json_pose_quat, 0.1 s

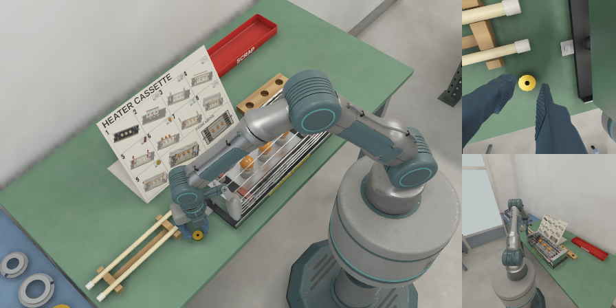R 359 447 50, -5 -11 -99, -48 -87 12, 35. Base. Camera -171 858 1347, 41 -41 -82, -72 -69 -2
{"arm": {"position": [0.359, 0.447, 0.050], "rotation": [0.059, 0.966, -0.251, -0.013], "gripper": 0.035}, "base": [0.000, 0.000, 0.000]}

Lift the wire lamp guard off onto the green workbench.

{"arm": {"position": [0.359, 0.446, 0.108], "rotation": [0.059, 0.965, -0.255, -0.014]}}
